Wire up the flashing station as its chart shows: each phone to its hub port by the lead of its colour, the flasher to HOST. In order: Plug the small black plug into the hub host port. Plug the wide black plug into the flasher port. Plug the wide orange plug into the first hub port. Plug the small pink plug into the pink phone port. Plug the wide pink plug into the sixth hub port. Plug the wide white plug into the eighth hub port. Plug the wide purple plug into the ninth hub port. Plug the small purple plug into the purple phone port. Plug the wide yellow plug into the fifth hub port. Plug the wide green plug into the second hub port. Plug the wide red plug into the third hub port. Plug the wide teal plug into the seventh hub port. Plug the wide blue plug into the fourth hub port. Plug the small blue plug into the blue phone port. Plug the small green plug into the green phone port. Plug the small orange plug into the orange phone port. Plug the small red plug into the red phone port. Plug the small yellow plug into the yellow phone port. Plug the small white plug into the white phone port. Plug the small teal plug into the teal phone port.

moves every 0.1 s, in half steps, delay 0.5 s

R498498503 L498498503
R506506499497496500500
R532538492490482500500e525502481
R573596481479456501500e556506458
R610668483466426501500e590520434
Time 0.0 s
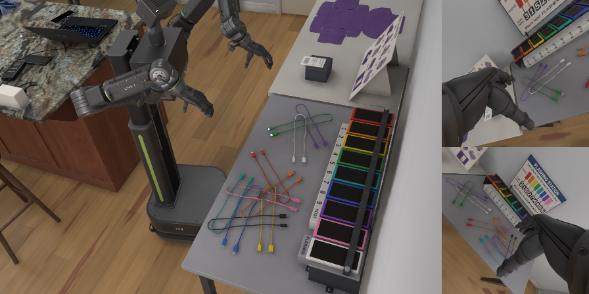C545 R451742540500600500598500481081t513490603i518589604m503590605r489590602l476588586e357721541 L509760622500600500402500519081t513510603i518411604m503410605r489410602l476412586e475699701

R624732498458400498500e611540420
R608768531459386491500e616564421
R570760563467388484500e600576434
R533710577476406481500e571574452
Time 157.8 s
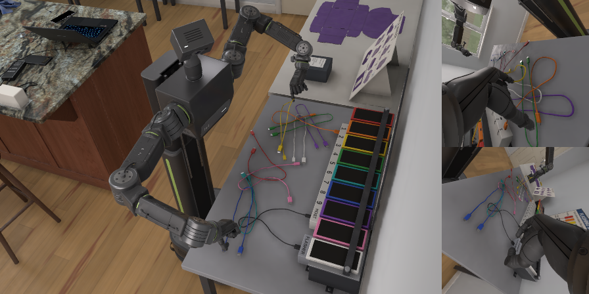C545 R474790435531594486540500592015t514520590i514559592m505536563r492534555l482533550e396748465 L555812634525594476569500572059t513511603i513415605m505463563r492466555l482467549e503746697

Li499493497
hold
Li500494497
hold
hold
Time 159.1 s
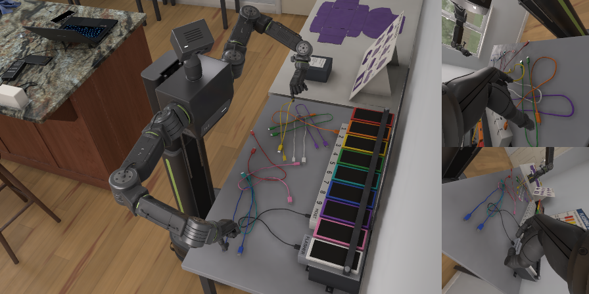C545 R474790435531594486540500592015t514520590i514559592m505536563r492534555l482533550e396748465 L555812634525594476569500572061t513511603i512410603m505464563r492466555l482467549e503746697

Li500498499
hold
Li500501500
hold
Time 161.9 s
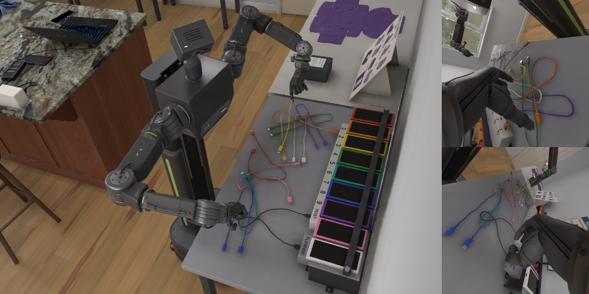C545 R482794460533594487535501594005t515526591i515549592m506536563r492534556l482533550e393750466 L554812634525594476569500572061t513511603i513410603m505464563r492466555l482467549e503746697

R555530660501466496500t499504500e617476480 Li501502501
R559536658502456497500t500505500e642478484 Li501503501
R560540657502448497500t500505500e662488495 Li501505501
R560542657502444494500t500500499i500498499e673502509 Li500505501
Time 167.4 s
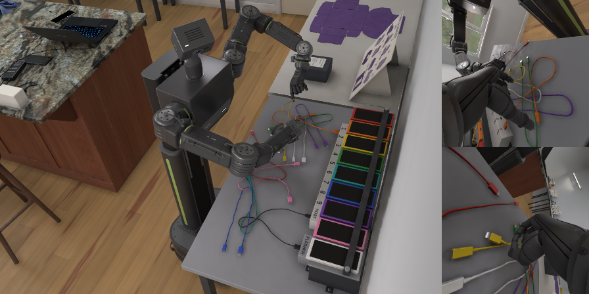C545 R529829580531591529432500573000t515533590i517542591m506536557r492534551l482534546e487767499 L555812635525594476569500572061t513511603i513411604m505464563r492466555l482467549e503746697

Li500500501
hold
hold
hold
hold
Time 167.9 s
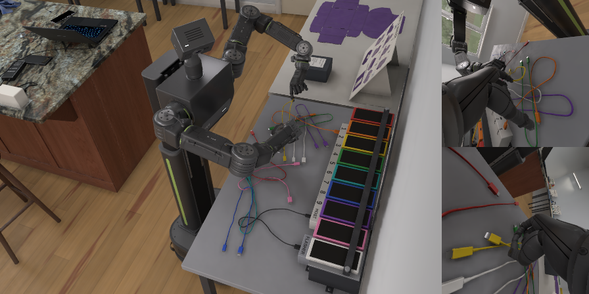C545 R529829580531591529432500573000t515533590i517542591m506536557r492534551l482534546e487767499 L555812635525594476569500572061t513511603i513411603m505463563r492466555l482467549e503746697

hold
hold
hold
R494510495 Li499499499
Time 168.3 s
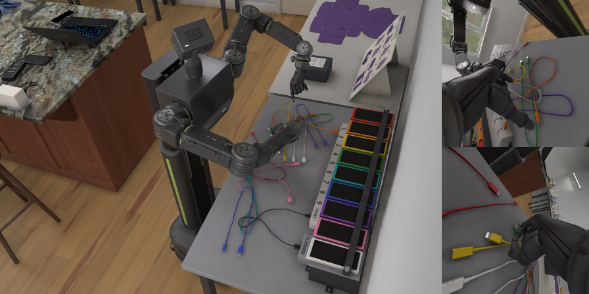C545 R529829580531591529432500573000t515533590i517542591m506536557r492534551l482534546e487767499 L555812635525594476569500572061t513511603i513412604m505464563r492466555l482467549e503746697

R489524491
R487534487 Li499498499
R487534487
R490524490 Li500495498
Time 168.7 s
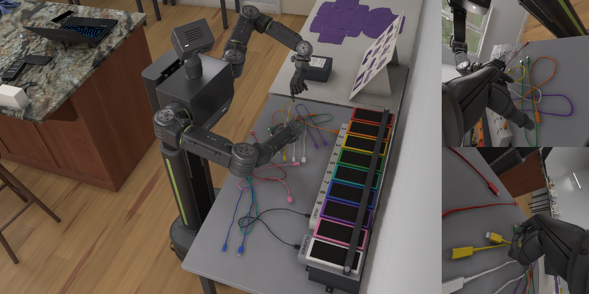C545 R529829580531591529432500573000t515533590i517542591m506536557r492534551l482534546e487767499 L555812635525594476569500572060t513511603i513412604m505463563r492466555l482467549e503746697

Li501496499
Li501498499
hold
hold
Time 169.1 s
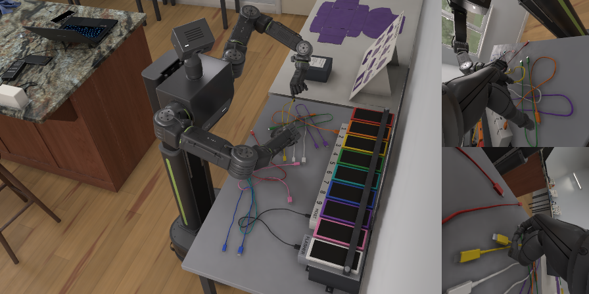C545 R528833578530591529432500573000t515533590i517542591m506536557r492534551l482534546e486770498 L555812635525594476569500572060t513511603i512413605m505464563r492466555l482467549e503746697

hold
R497500500
R497504500e502496501
R497508500
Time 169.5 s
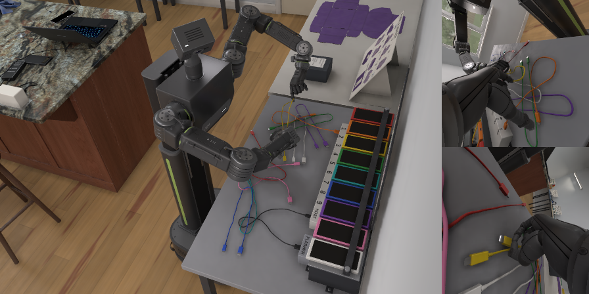C545 R528835578530591529432500573000t515533590i517542591m506536557r492534551l482534546e485771498 L555812635525594476569500572061t513511603i513412604m505464563r492466555l482467549e503746697

R497510500
R497512500
R497514500
R497512498
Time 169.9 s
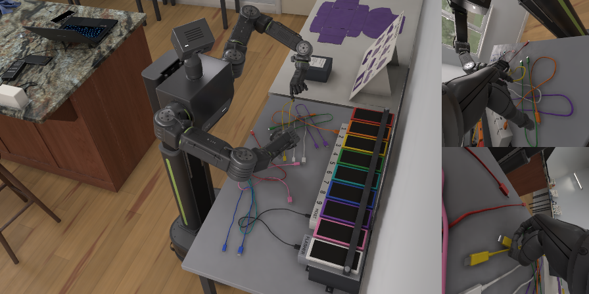C545 R527835578531591529432500573000t515533590i517542591m506536557r492534551l482534546e485771498 L555812635525594476569500572061t513511603i513411604m505464563r492466555l482467549e503746697

R497508498
R498498499t501505497i500496498
R498498499t501508496i501493497m500501498r500501499l501500499
Rt501509496i501492496m500500498r500500498l501501498
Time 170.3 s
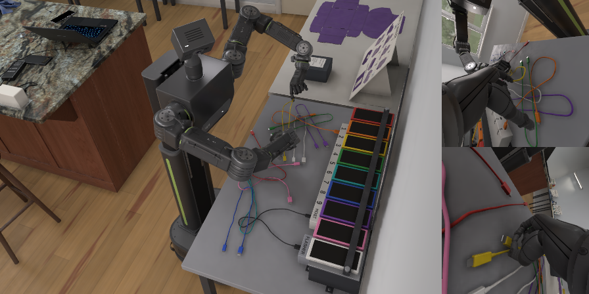C545 R527837578530591529432500573000t515533590i517542591m506536557r492534551l482534546e485772499 L555812635525594476569500572061t513511603i513411604m505464563r492466555l482467549e503746697

Rm500500497r500500498
Rm500500498r500500498l500500498
Rl500500498
Rm500501498r499501498
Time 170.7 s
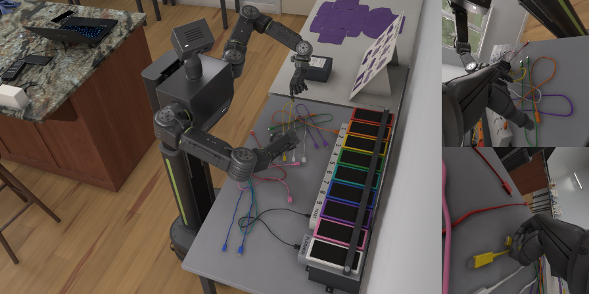C545 R527838578530591529432500573000t514533590i516542590m506537557r492535551l482534546e485772499 L555812635525594476569500572061t513511603i513411604m505464563r492466555l482467549e503746697

Rt501507496i501494496
Rt500502499i500499499l500501499
Rt500501499i500499499m500500501r500500501l500500501
Rm500499503r500500502l500499502
hold
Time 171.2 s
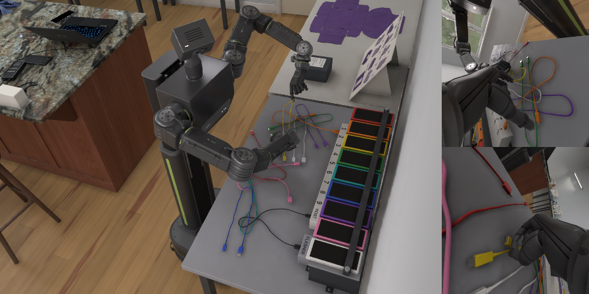C545 R528837578530591529432500573000t514534590i516541591m506537554r492535548l482535543e485772499 L555812635525594476569500572061t513511603i513411604m505464563r492466555l482467549e503746697

R497504498m500500503r500500502l501499502
hold
Rr500499501
R498504499t501502499 L499494502
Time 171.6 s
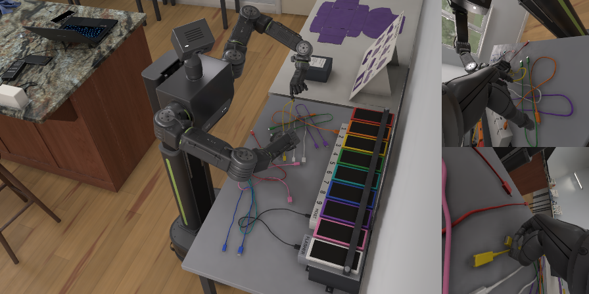C545 R528837578530591529432500573000t514533590i516542591m506537554r491535548l482535544e485772499 L555812635525594476569500572061t513511603i513411604m505463563r492466555l482467549e503746697

Rt501506497i501495497 L501480506
Rt502508496i502493496m500500499r500501499l500501499 L503468510
Rm500500498r500501498 L504460514
Rt502508496i502492496l500500498 L503456515i499500500
Rm500500498r500501498l500500498 L505456517
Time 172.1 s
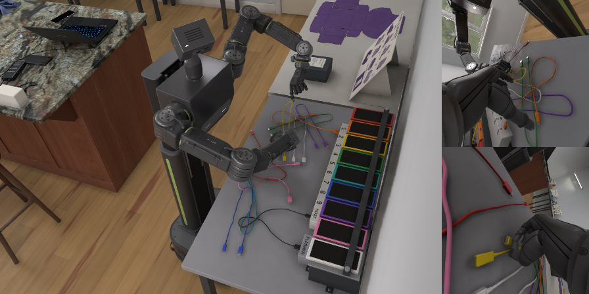C545 R527838578531591529432500573000t514533590i516542590m506537557r491535550l482534546e485772499 L555812635525594476569500572061t513511603i513411604m505464563r492466555l482467549e503746697

Rm500500498r500501498 L505456517
Rl500501499 L506456518i500503501
R497500500501500498500 L506456515e496484499
Rt501508496i501494496m500501499r500500499 L504456514e501474496
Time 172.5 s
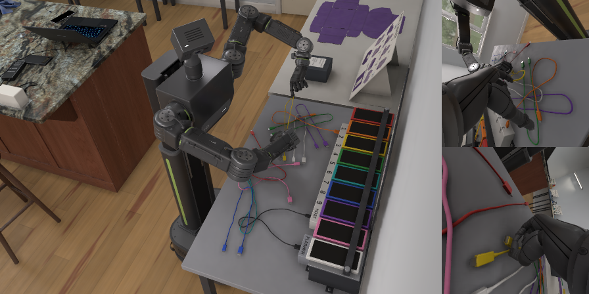C545 R527838578530591529432500573000t514534589i516542590m506537555r491535549l482534545e485772499 L555807636525594476569500572061t513511603i513410603m505463563r492466555l482467549e501745697

R496498499t500502499i500499499m500501499l500501499 L503456515e499466494
Rm500500501r500499501l500500501 L503456515i500499500e499466494
Rt500501499m500499503r500499502l501499502 L503460512e499470494
Rt501501499i501499499r500499503l501499503 L501474508e501480496
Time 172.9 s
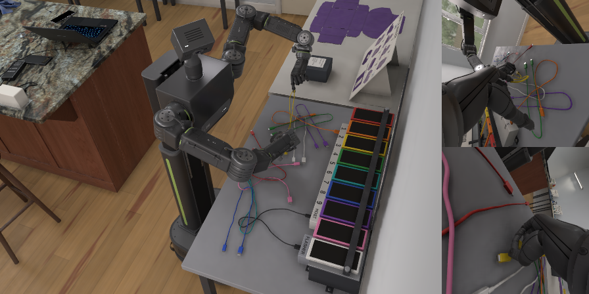C545 R528838578530591529432500573000t514533590i516541591m506537553r492536547l482535543e485772499 L557800639525594476569500572061t513511603i513411603m505463563r492466555l482467549e500744697

Rm500499503l501499502
hold
Rr500500501
Rl500500501
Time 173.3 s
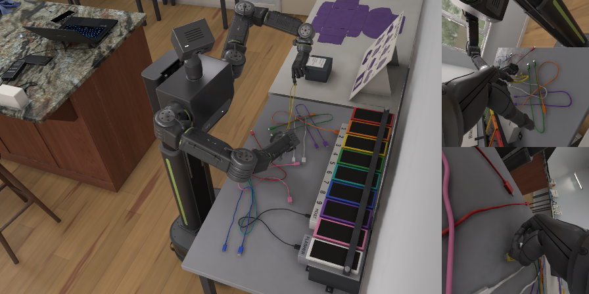C545 R527838578531591529432500573000t514533590i516542591m506538553r492536547l481535543e485772499 L558793642525594476569500572061t513511603i513411604m505463563r492466555l482467549e499739697

hold
hold
hold
L496498499
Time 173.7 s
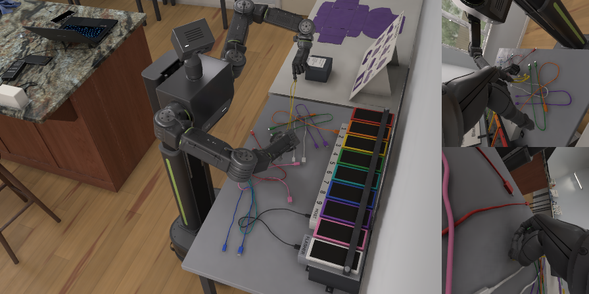C545 R527838578531591529432500573000t514533590i517542591m506537557r492535550l482534545e485772499 L558791643525594476569500572061t513511603i513411604m505463563r492466555l482467549e499737696

hold
hold
hold
hold
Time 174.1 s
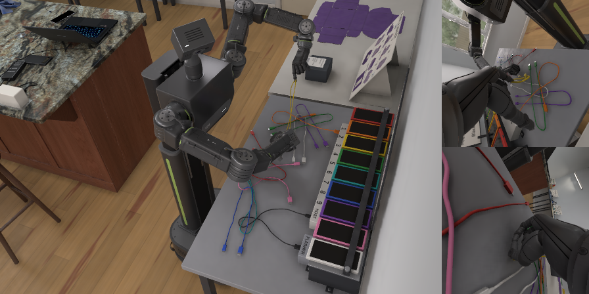C545 R527838578531591529432500573000t514533590i517542591m506536557r492535551l482534546e485772499 L558791643525594476569500572061t513511603i513411604m505464563r492466555l482467549e499737696

Rt500502500
hold
hold
Ri500498499
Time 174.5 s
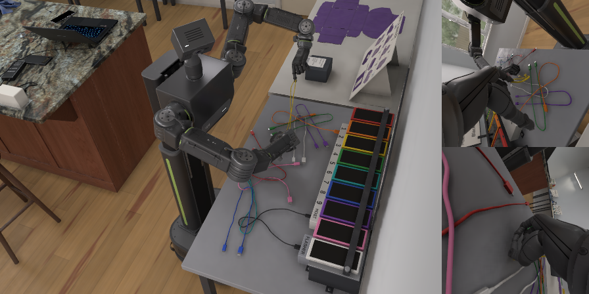C545 R527838578531591529432500573000t514533590i517542591m506536557r492535551l482534546e485772499 L558791643525594476569500572061t513511603i513411604m505463563r492466555l482467549e499737696

hold
hold
hold
hold
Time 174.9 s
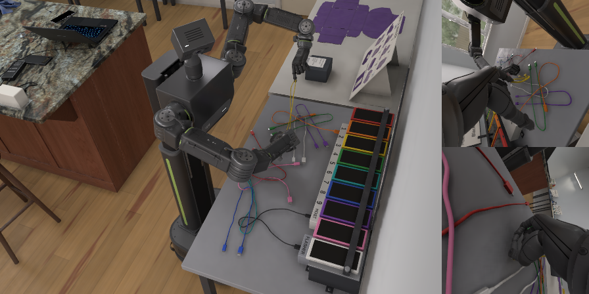C545 R527838578531591529432500573000t514533590i517542591m506536557r492535551l482534546e485772499 L558791643525594476569500572061t513511603i513411604m505464563r492466555l482467549e499737696

hold
hold
hold
hold
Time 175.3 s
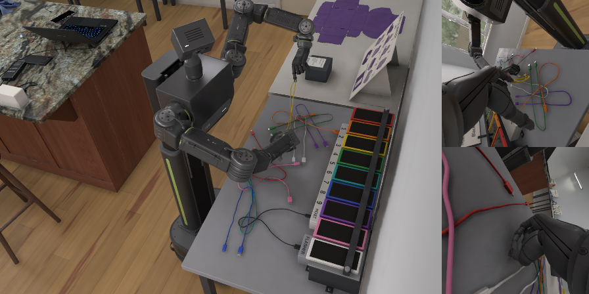C545 R527838578531591529432500573000t514533590i517542591m506536557r492535551l482534546e485772499 L558791643525594476569500572061t513511603i513411604m505464563r492466555l482467549e499737696

hold
hold
hold
hold
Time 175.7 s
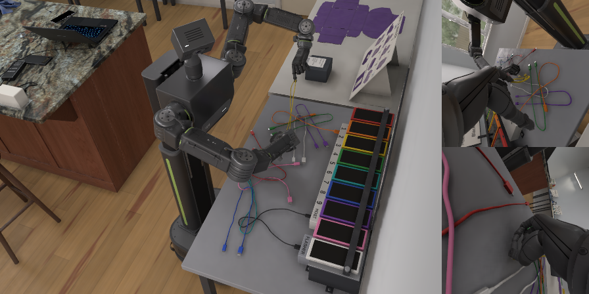C545 R527838578531591529432500573000t514533590i517542591m506536557r492535551l482534546e485772499 L558791643525594476569500572061t513511603i513411604m505464563r492466555l482467549e499737696

hold
hold
hold
hold
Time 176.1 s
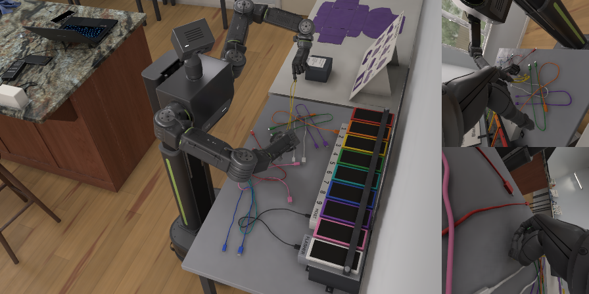C545 R527838578531591529432500573000t514533590i517542591m506536557r492535551l482534546e485772499 L558791643525594476569500572061t513511603i513411604m505464563r492466555l482467549e499737696

hold
hold
hold
hold
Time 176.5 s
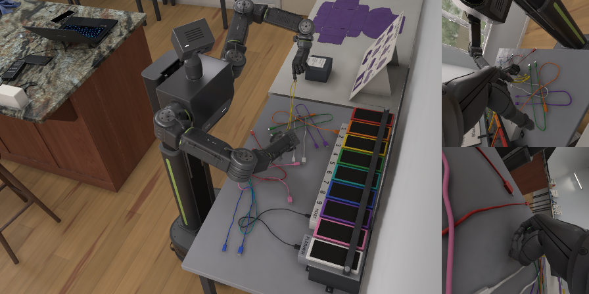C545 R527838578531591529432500573000t514533590i517542591m506536557r492535551l482534546e485772499 L558791643525594476569500572061t513511603i513411604m505464563r492466555l482467549e499737696

hold
hold
hold
hold
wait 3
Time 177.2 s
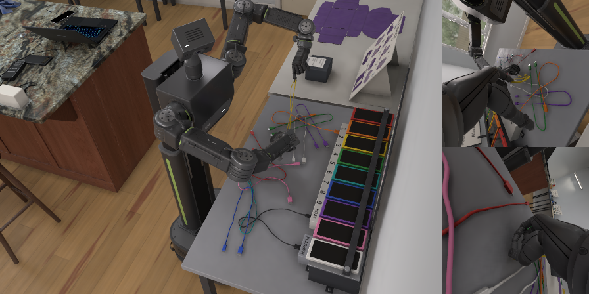C545 R527838578531591529432500573000t514533590i517542591m506536557r492535551l482534546e485772499 L558791643525594476569500572061t513511603i513411604m505463563r492466555l482467549e499737696

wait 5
Lt501499500
Lt518488502i501493497m500500508r500500502l500500501
Lt543463496i504483491m499486532r499498520l500501508
Lt549438480i507477486m498446541r496470544l496491529
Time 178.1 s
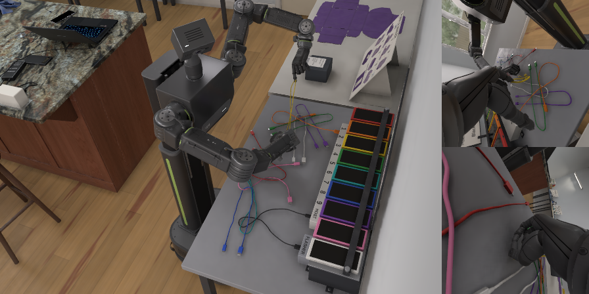C545 R527838578531591529432500573000t514533590i517542591m506536557r492535551l482534546e485772499 L558791643525594476569500572061t513511603i513411604m505464563r492466555l482467549e499737696

Lt527424464i508479484m499417520r494425533l487458536
Lt495434463m500422491r495419509l484436518
Li503494494r497443486l487443497
Lt483482490i501494494
Lr500492493l501491493
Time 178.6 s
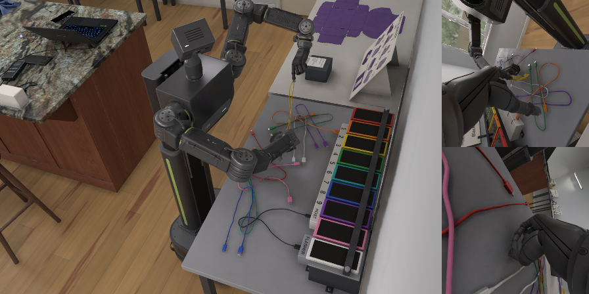C545 R527838578531591529432500573000t514533590i517542591m506536557r492535551l482534546e485772499 L558791643525594476569500572045t554480600i516396596m504450595r491464578l483467560e499737696

Lt495498499m500498498r500495495l500494494
Lm500499499
hold
hold
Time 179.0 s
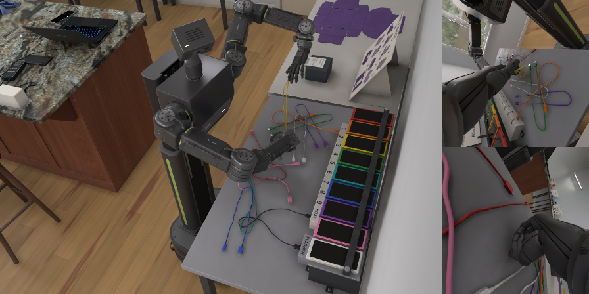C545 R527838578531591529432500573000t514533590i517542591m506536557r492535551l482534546e485772499 L558791643525594476569500572025t551415564i522382584m504373587r485384587l466403578e499737696

Lt500499500
hold
Lt500499500
hold
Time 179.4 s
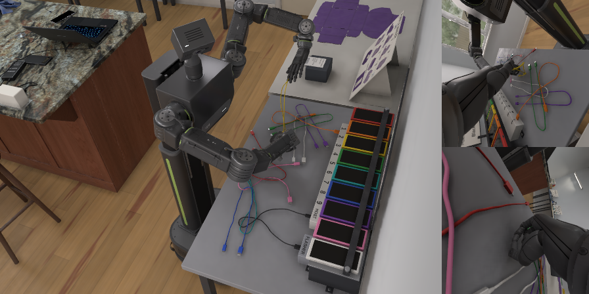C545 R527838578531591529432500573000t514533590i517542591m506536557r492535551l482534546e485772499 L558791643525594476569500572025t546413563i522379582m504371586r485379582l466397572e499737696

Lt501500500
Lt498499500
hold
Lt499500500
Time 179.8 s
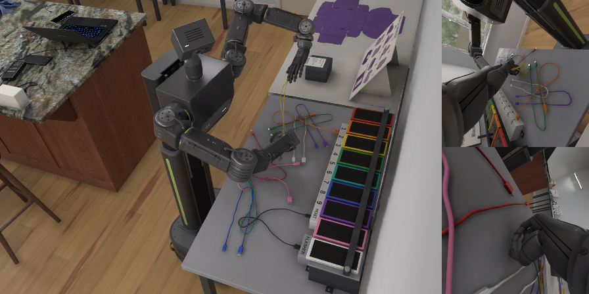C545 R527838578531591529432500573000t514533590i517542591m506536557r492535551l482534546e485772499 L558791643525594476569500572025t546413563i522379582m504371586r485379582l466397572e499737696

Lt499500500
Lt501500500
hold
R497492500501498498500
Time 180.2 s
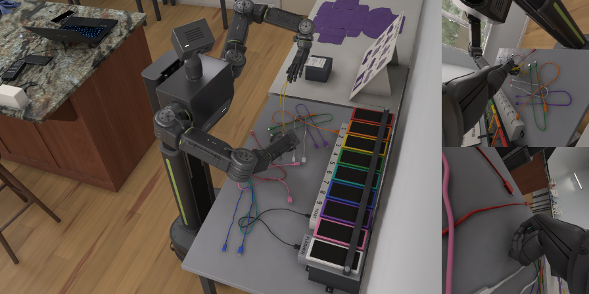C545 R527838578531591529432500573000t514533590i517542591m506536557r492535551l482534546e485772499 L558791643525594476569500572024t546412563i522379582m504371586r485379582l466397572e499737696

R498480503505494494500
R497460508511488489500
R496442515518480484500
R496430525523472480500e496496492
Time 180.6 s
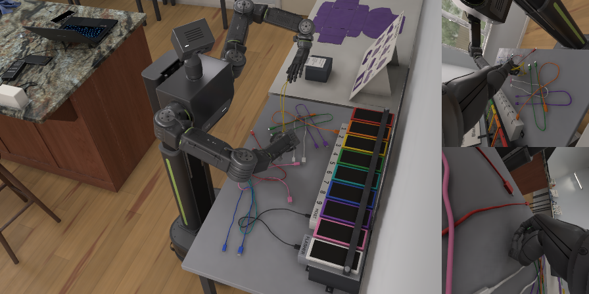C545 R527838578531591529432500573000t514533590i517542591m506536557r492535551l482534546e485772499 L558791643525594476569500572025t546413563i522379582m504371586r485379582l466397572e499737696

R497430536527464478500
R499436550529460477500
R500446561530458481500
R500456561529460482500t501502499e514542550
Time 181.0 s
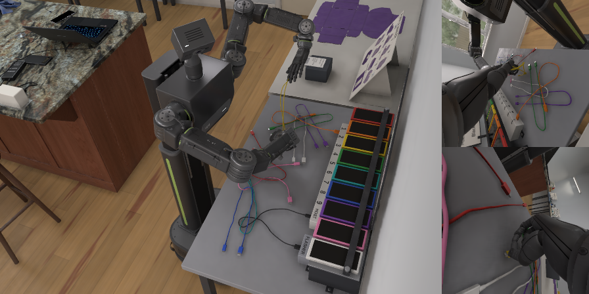C545 R527833579534587535428500569000t514533590i517542591m506536557r492535551l482534546e484772497 L558791643525594476569500572025t546413563i522379582m504371586r485379582l466397572e499737696

R500468551523466487500e510544549
R500478536517476491500e509530537
R498488519e505516522
R497494508
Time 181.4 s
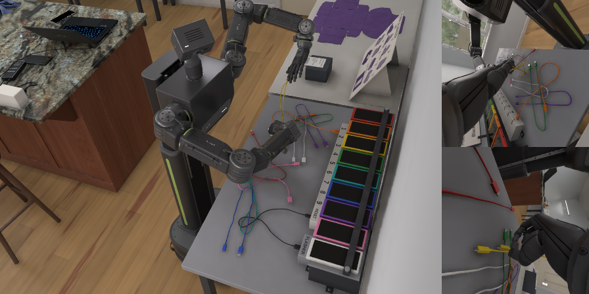C545 R528822587534576556414500552000t514533590i517542591m506536557r492535551l482534546e485774499 L558791643525594476569500572025t546413563i522379582m504371586r485379582l466397572e499738696

hold
hold
hold
hold
